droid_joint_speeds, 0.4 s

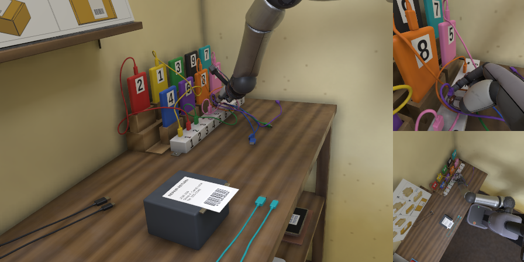R joints 96 -11 -31 84 78 27 56, 565 -392 61, 71 -25 -66, -29 -96 5, 3, tips 10 29 104, 14 51 106, 6 38 52, -9 36 47. Torso joints 825. Base. Camera 332 706 419, 25 -89 -38, -97 -24 -8

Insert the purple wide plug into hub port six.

[0.05, -0.01, 0.00, 0.04, -0.01, -0.01, -0.01, 1.00, -0.005, -0.039, 0.020, -0.008, 0.036, 0.023, 0.000, 0.000, 0.000, 0.000, 0.000, 0.000, 0.001, 0.000, 0.000, 0.000]
